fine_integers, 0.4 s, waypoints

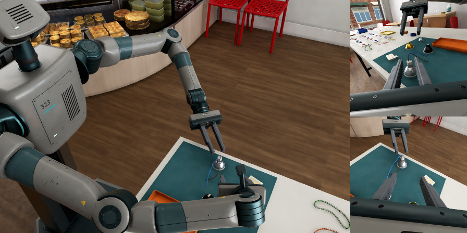R 736 63 106, -28 74 -62, 94 35 -1, 66. L 636 209 62, 62 -75 -24, -76 -65 2, 32. Camera 812 -551 933, -31 67 -67, 92 40 -2
73641,6331,10588,-13301,-18971,-6332,6614,63639,20881,6199,19326,-8764,15010,3229

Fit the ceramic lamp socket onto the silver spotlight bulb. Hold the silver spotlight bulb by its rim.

73700,6288,10667,-13319,-18996,-6352,6614,59571,25450,8996,19308,-8773,14989,3229
